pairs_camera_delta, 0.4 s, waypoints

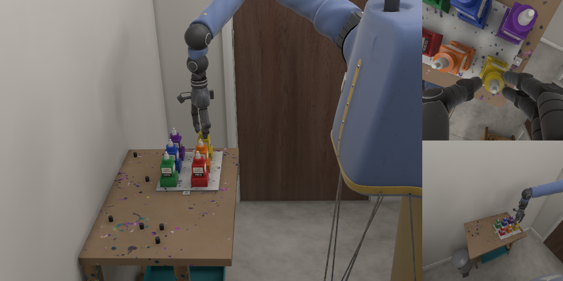R -30 -39 1856, 7 88 46, -26 -43 86, 34, tips 0 -29 176, 15 27 177, -15 28 177. Base. Camera 946, -6 -89 -46

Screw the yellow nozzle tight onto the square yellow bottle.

position x=+0 y=+0 z=+1 grip=-5 thumb thumb_x=+0 thumb_y=+5 thumb_z=+1 index index_x=+0 index_y=-4 index_z=+1 middle middle_x=+0 middle_y=-4 middle_z=+1 | base forward=+0 left=+0 turn_left=+0.0
